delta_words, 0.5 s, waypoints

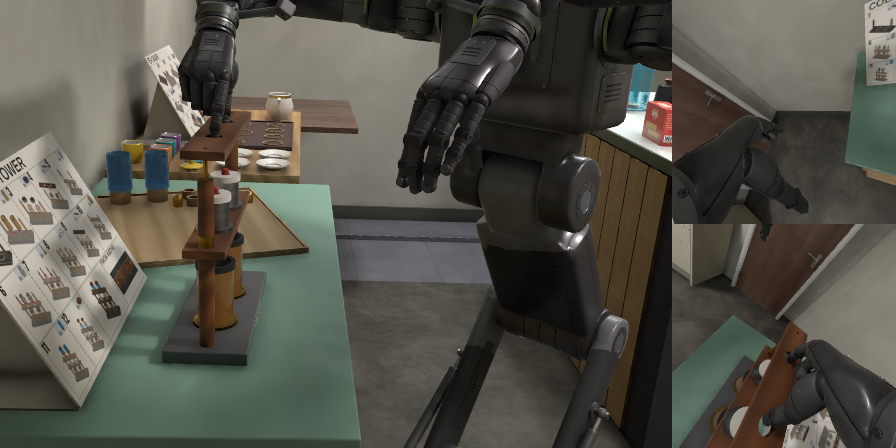R -163 216 1082, -1 100 1, -1 1 -100, 55, tips 15 -1 125, 15 94 126, 6 45 63, -10 43 55, -22 42 51. L 121 184 753, 0 100 0, 69 0 72, 96, tips 15 12 123, 21 -106 124, 4 -106 125, -13 -107 122, -28 -104 102. Base. Camera 528, 1 31 95, 100 -4 0

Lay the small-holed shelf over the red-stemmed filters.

R down 10 tipaway 0 close 15t502541497i503458496m500500500r500500500l501499501 L right 0 tipaway 0 B500500500
